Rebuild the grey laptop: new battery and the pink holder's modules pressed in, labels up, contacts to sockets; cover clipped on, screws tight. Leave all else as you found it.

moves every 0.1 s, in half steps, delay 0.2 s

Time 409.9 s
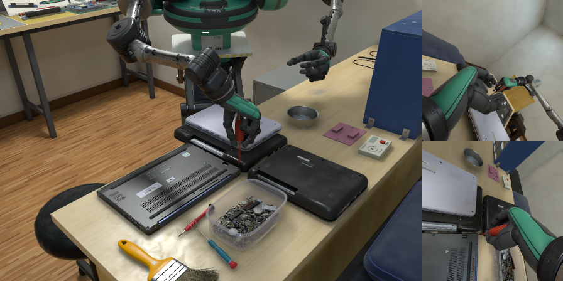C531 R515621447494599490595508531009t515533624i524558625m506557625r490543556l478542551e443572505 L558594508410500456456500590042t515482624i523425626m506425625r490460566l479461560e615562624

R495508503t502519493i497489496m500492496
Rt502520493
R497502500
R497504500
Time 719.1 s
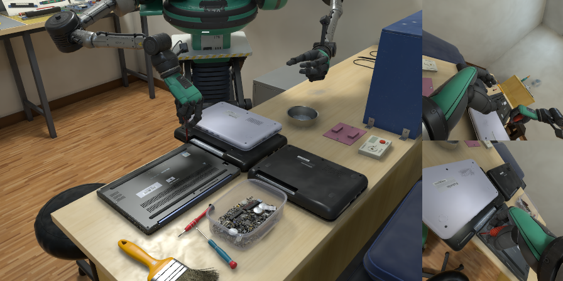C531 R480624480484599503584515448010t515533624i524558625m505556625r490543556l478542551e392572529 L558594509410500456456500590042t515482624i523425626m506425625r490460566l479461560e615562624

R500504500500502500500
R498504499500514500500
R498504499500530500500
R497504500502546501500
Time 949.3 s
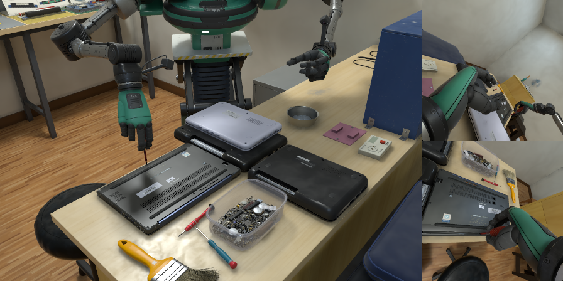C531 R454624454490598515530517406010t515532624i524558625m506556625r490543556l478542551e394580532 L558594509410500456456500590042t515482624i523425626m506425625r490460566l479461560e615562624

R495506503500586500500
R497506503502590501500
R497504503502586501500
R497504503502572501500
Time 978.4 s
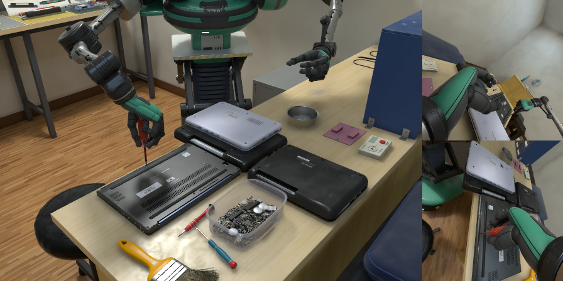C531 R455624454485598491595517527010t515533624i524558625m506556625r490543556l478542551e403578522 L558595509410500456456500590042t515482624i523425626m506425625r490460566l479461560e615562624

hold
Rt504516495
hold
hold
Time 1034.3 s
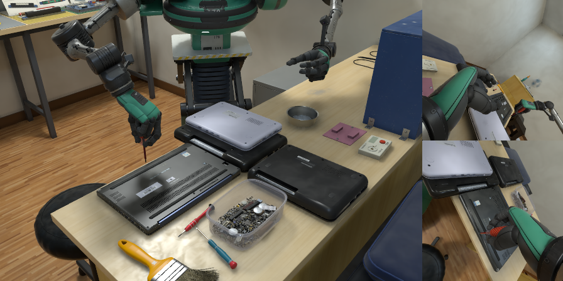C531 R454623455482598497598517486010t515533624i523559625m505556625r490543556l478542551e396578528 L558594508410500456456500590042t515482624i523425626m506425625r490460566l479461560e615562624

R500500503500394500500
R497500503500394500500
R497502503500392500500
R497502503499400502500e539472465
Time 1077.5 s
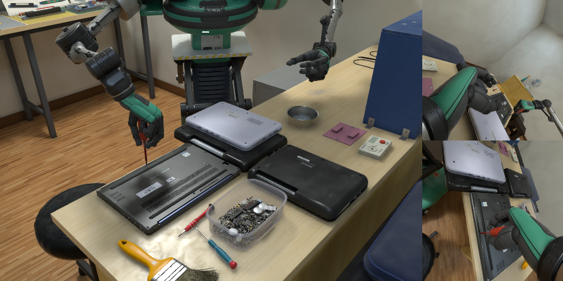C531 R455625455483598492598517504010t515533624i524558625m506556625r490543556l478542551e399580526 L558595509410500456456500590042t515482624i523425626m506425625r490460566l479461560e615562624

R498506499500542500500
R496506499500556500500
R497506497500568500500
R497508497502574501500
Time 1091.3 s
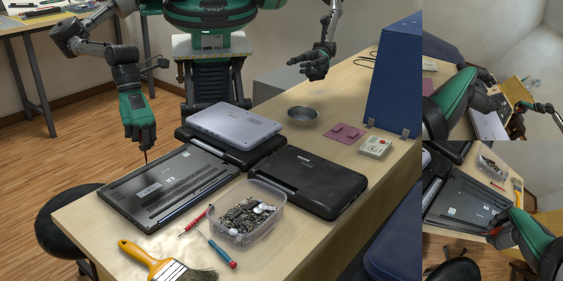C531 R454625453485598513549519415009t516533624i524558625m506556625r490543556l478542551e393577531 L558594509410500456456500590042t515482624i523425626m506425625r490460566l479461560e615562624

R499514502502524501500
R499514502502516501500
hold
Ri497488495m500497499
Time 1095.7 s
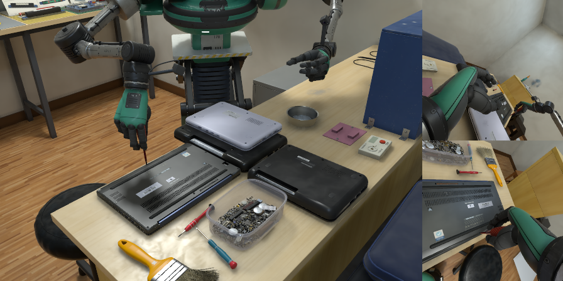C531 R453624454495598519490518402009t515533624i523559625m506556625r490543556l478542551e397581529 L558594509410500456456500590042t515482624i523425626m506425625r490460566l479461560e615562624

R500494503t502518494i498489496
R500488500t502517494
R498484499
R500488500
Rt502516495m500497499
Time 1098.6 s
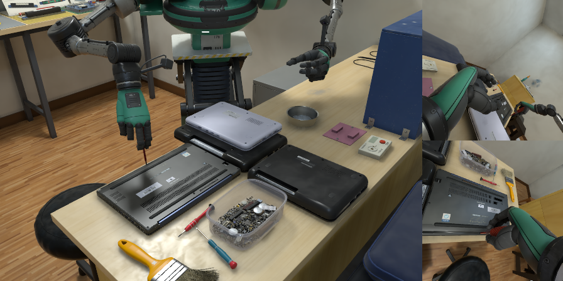C531 R453624454491599513531516406009t516533624i524559626m506556625r490543556l478542551e392577532 L558594509410500456456500590042t515482624i523425626m506425625r490460566l479461560e615562624

R500502500500504500500
R500506500500508500500
R500508503500512500500
R500510503500512500500
R499512502500512500500
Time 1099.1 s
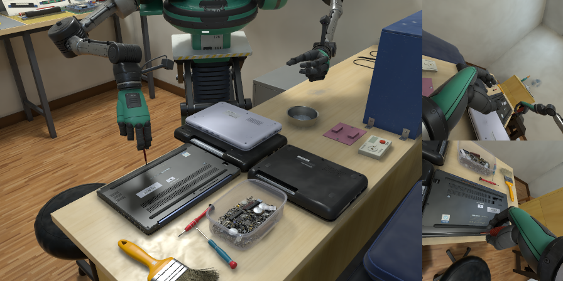C531 R453624454491599513528515405009t516533624i524559625m506556625r490543556l478542551e392577532 L558594509410500456456500590042t515482624i523425626m506425625r490460566l479461560e615562624

R499514502503510500500
R500514500503506500500
hold
R500514503
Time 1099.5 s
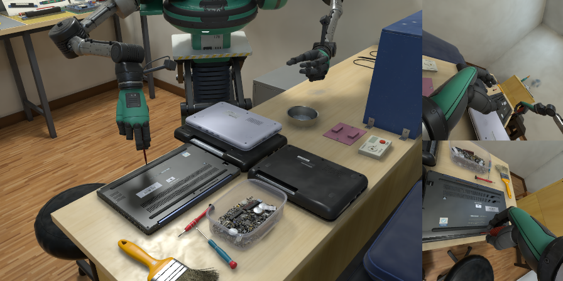C531 R453624454492599514520515403009t516533624i524558625m506556625r490543556l478542551e393578532 L558594509410500456456500590042t515482624i523425626m506425625r490460566l479461560e615562624

hold
R500514503502502501500
R500514503502510501500
R497514503500520500500
R497514503501526498500
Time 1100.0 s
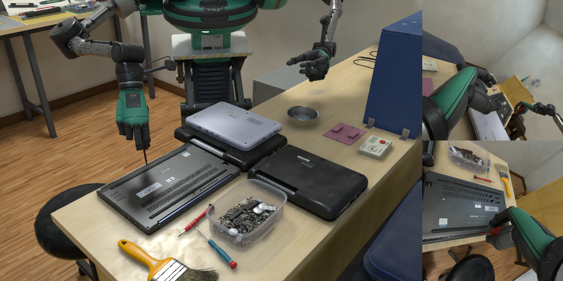C531 R453624454492599514519515403009t515533624i524558625m506556625r490543556l478542551e393578532 L558594509410500456456500590042t515482624i523425626m506425625r490460566l479461560e615562624

R497514503503526500500
R500514503502516501500
R500514503
hold
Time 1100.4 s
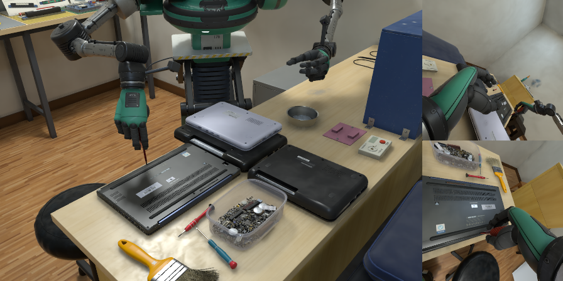C531 R453624454495599515503515401009t516533624i524558625m506556625r490543556l478542551e394579531 L558594509410500456456500590042t515482624i523425626m506425625r490460566l479461560e615562624

hold
R497514503503510500500
R497514503503522500500
R499514504502526501500
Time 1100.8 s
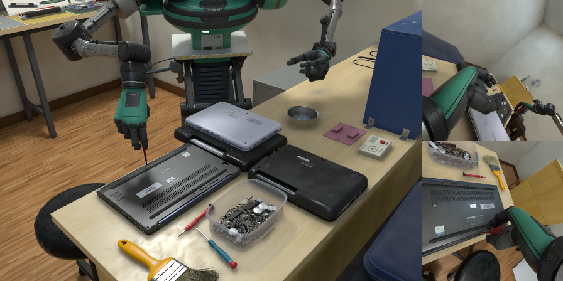C531 R453624454495599515500515401009t516533624i524558625m506556625r490543556l478542551e394580531 L558594509410500456456500590042t515482624i523425626m506425625r490460566l479461560e615562624

R499514504502524501500
R499514504502516501500
hold
hold
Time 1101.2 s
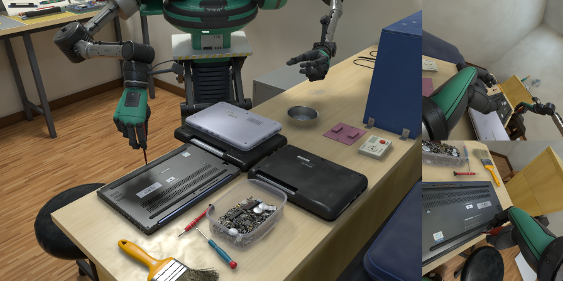C531 R453624454498599515484515402009t516533624i524558625m506556625r490543556l478542551e396581530 L558594509410500456456500590042t515482624i523425626m506425625r490460566l479461560e615562624

R497514503503510500500
R497514503503522500500
R497514503503526503500
R499514504503524503500
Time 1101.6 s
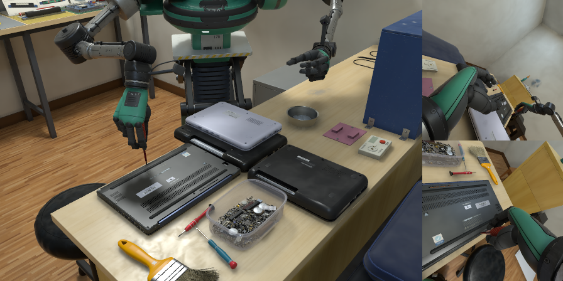C531 R453624455499599515479515403009t516533624i524558625m506556625r490543556l478542551e397581530 L558594509410500456456500590042t515482624i523425626m506425625r490460566l479461560e615562624

R500514503502516501500
hold
hold
R497514503503510500500e504500495
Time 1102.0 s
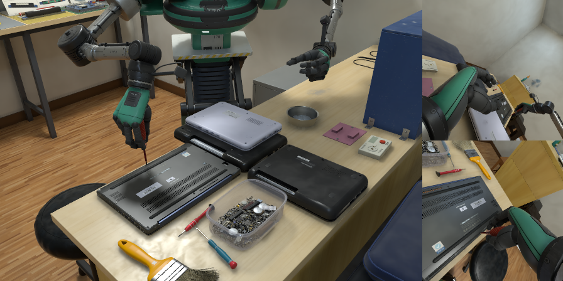C531 R453624455501599515464515408009t516533624i524558625m506556625r490543556l478542551e399583528 L558594509410500456456500590042t515482624i523425626m506425625r490460566l479461560e615562624

R497514503503522500500e509502492
R499514504502526501500
R500514503502524501500
R499514502503516500500
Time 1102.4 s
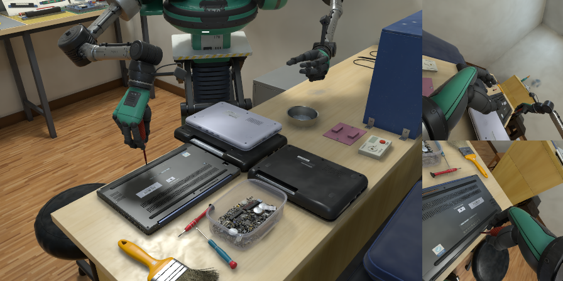C531 R453624455503599515457515411009t515533624i524558625m506556625r490543556l478542551e400583528 L558594509410500456456500590042t515482624i523425626m506425625r490460566l479461560e615562624

R499514502
hold
hold
hold
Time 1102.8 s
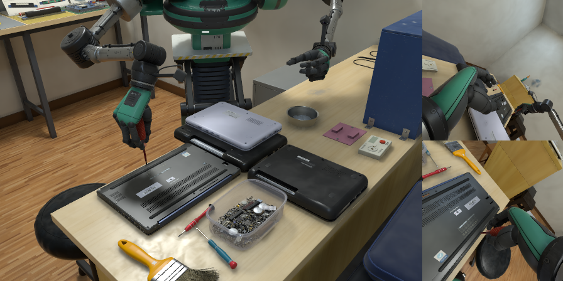C531 R453624455505599515447515417009t515533624i524558625m506556625r490543556l478542551e402584527 L558594509410500456456500590042t515482624i523425626m506425625r490460566l479461560e615562624

hold
R500514503502512501500
R500514503502522501500
R500514503502526501500
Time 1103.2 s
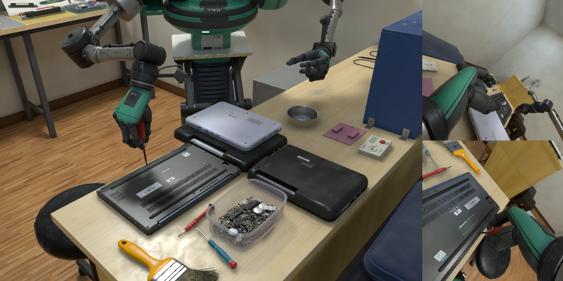C531 R453624455505599515447515417009t515533624i524558625m506556625r490543556l478542551e402584527 L558594509410500456456500590042t515482624i523425626m506425625r490460566l479461560e615562624

R500514503502524501500
R499514502502516501500
Rt505520493m500494497
hold
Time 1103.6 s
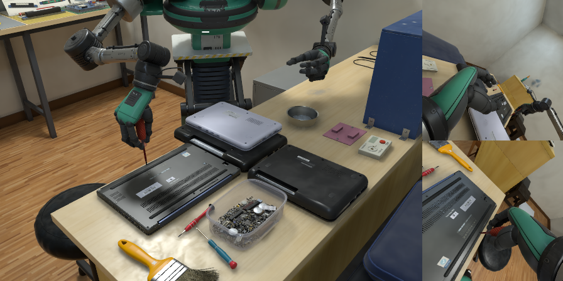C531 R453624455506599514434515427009t515533624i524558625m506556625r490543556l478542551e405585525 L558594509410500456456500590042t515482624i523425626m506425625r490460566l479461560e615562624

hold
R502514501503512500500
R500514503503522500500
R500514503502526501500
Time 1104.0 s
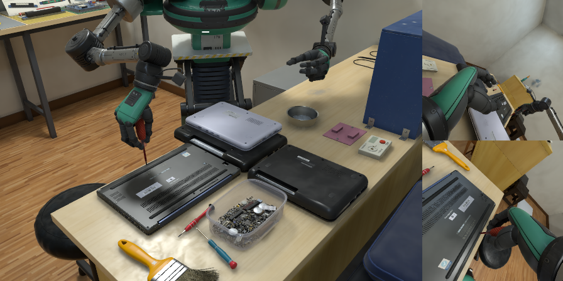C531 R453625455507599514431515429009t515533624i524558625m506556625r490543556l478542551e406585525 L558594509410500456456500590042t515482624i523425626m506425625r490460566l479461560e615562624

R500514503502524501500
R502514501502516501500
hold
R500514500503502500500
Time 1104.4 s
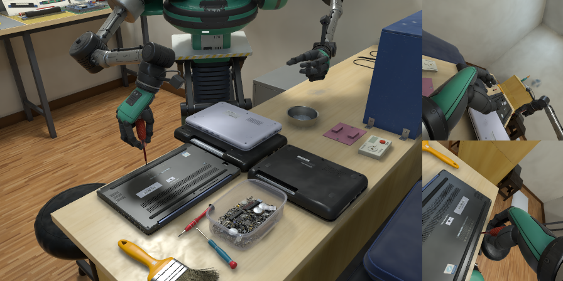C531 R453625455509599512420515442009t515533624i524558625m506556625r490543556l478542551e409587523 L558594509410500456456500590042t515482624i523425626m506425625r490460566l479461560e615562624

hold
R499514502503502500500
R500512503502512501500
R500512503502522501500
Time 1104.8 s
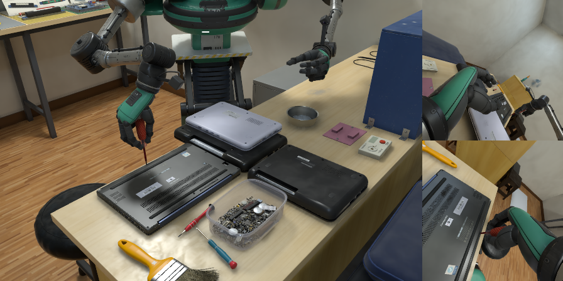C531 R453625455509599513419515443009t515533624i524558625m506556625r490543556l478542551e410587523 L558594509410500456456500590042t515482624i523425626m506425625r490460566l479461560e615562624

R499512502500526500500e513504493
R499512502501526498500t507520493e508496491
R499512502503516500500e505494494
Re504498498
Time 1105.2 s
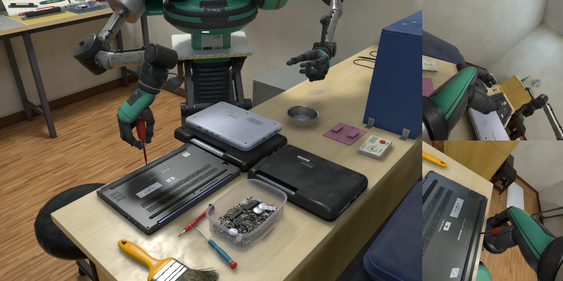C531 R453625455511599511412515455009t514533624i524557625m506556625r490543556l478542551e412587522 L558594509410500456456500590042t515482624i523425626m506425625r490460566l479461560e615562624

R500512500502502501500
hold
R500512503502498501500
R500512503502488501500t509521493
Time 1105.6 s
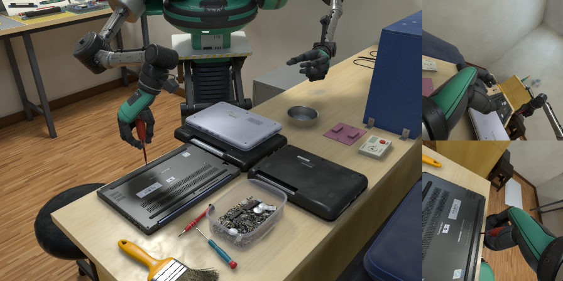C531 R453625455511599511410515459009t514533624i524557625m506557625r490543556l478542551e412586521 L558594509410500456456500590042t515482624i523425626m506425625r490460566l479461560e615562624

R500510500502474501500
R500510500501468498500
R499510502501468498500
R500508503500468500500
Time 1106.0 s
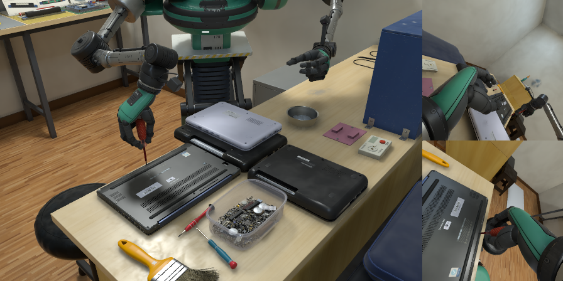C531 R453624455509599512416514448009t515533624i524557625m506556625r490543556l478542551e411586522 L558594509410500456456500590042t515482624i523425626m506425625r490460566l479461560e615562624

R502508501502466501500
R502508501502466501500
R500508503503466500500
R500506503501466498500
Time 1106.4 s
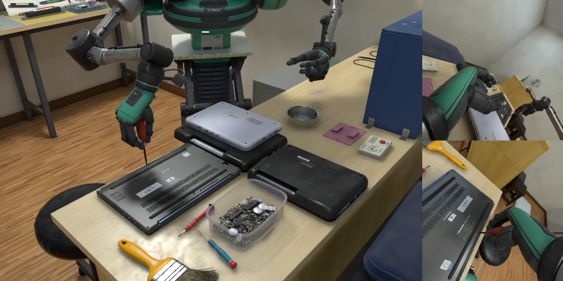C531 R453624455506599514430514430009t515533624i524558625m506556625r490543556l478542551e406585524 L558594509410500456456500590042t515482624i523425626m506425625r490460566l479461560e615562624

R500506503501468498500
R500506503500480500500e485490506
hold
hold
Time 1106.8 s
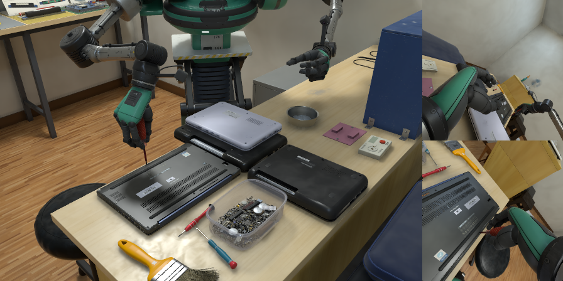C531 R453624455503599515448515416009t517533624i524559626m506556625r490543556l478542551e402583526 L558594509410500456456500590042t515482624i523425626m506425625r490460566l479461560e615562624

R500500500t505519493
R500496500
R500488500t504518493i497488495m500496498
R499484502t503512496i498490496m500499499
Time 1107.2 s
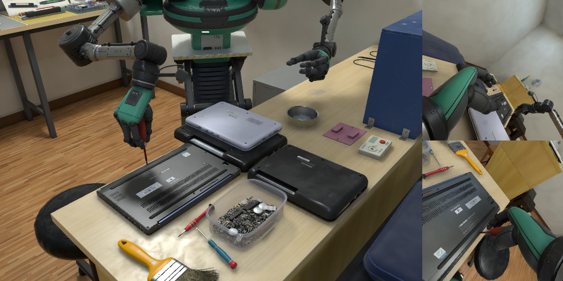C531 R453624456503599515449515415009t518533624i524559626m506555625r490543556l478542551e401582526 L558594509410500456456500590042t515482624i523425626m506425625r490460566l479461560e615562624

R499488502t502512497i498490497
Rt502512497m500499500
Ri498491497
hold
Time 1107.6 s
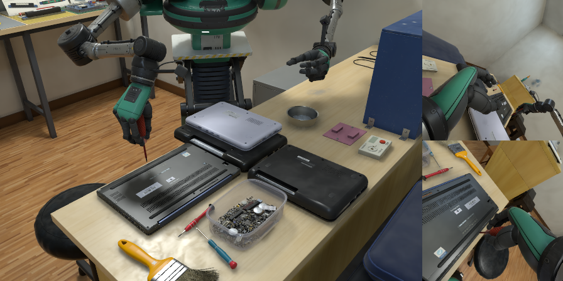C531 R453622456503599515449515415010t518533625i524559626m506556625r490543556l478542551e401581526 L558594509410500456456500590042t515482624i523425626m506425625r490460566l479461560e615562624

R500498500t501512496
R500488500
R498478499
R490472490502498501500
R479474475
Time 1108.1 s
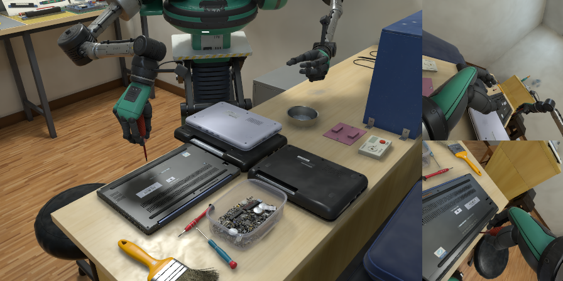C531 R453621456503599516449515415010t518533625i524559626m506556625r490543556l478542551e401581526 L558594508410500456456500590042t515482624i523425626m506425625r490460566l479461560e615562624

R463484457503498500500
R448494443503496500500t500511496m500499499
R437498434
R434500429500498500500t500513496
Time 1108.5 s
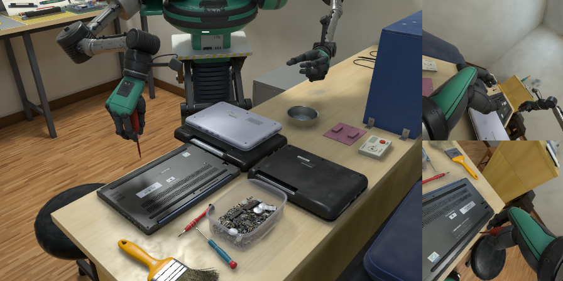C531 R449616451502599517450516415010t518533625i524559626m506556625r490543556l478542551e401579524 L558594509410500456456500590042t515482624i523425626m506425625r490460566l479461560e615562624

R436500430500498500500t501515495i498490496m500498499
R441500437500496503500t501516495m500497499
R455498451
R471498466499498502500
